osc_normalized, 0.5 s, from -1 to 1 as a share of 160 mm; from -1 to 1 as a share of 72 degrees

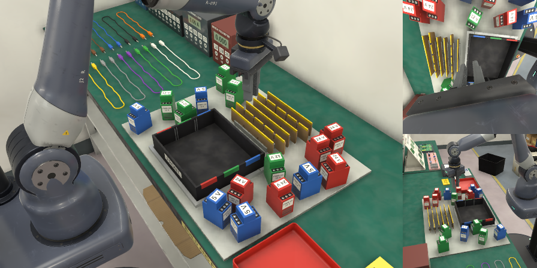R 534 3 215, -2 -1 -100, -91 -41 2, 17. Base. Camera 81 -622 756, 34 68 -65, 86 -50 -7

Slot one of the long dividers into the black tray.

[0.425, 0.338, -0.463, 0.002, -0.003, -0.248, 0.70, 0.000, 0.000, 0.000]
